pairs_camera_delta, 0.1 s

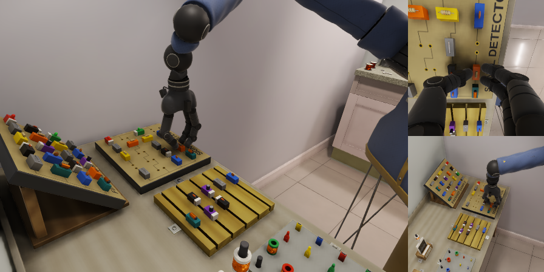R -77 18 859, -3 87 50, 76 -30 58, 16, tips 0 -18 176, 15 20 178, -15 20 178. Base. Camera 1261, 7 -88 -47

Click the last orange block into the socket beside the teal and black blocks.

position x=+1 y=-12 z=-8 grip=+1 thumb thumb_x=+0 thumb_y=-1 thumb_z=-1 index index_x=+0 index_y=+1 index_z=+0 middle middle_x=+0 middle_y=+1 middle_z=+0 | base forward=+0 left=+0 turn_left=+0.0
